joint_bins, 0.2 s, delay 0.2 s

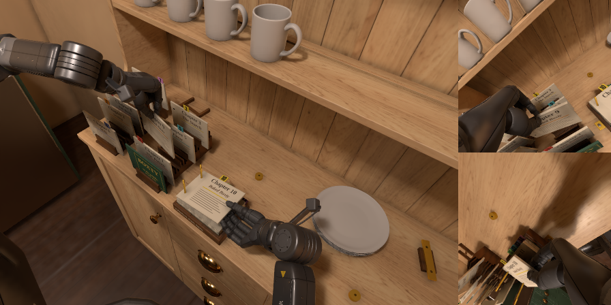R joints 52 36 -46 94 -86 74 -57, 481 -43 91, -9 99 -9, 11 -8 -99, 1, tips 15 38 125, 21 54 126, 5 54 125, -12 52 122, -28 51 109. L joints 110 58 -86 124 68 -89 74, 451 227 236, 9 1 -100, -98 -15 -9, 0, tips 14 -40 124, 17 -54 126, 7 -44 65, -10 -41 57, -21 -40 52. Torso joints 302. Base. Camera 219 -300 726, 45 47 -76, 75 -66 3

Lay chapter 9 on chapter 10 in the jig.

127 130 129 127 130 129 125 18 128 126 128 128 129 128 128 130 128 128 129 128 128 129 128 128 100 129 121 126 117 148 0 128 128 128 128 128 128 128 128 128 128 128 128 128 128 128 128 128 128 128
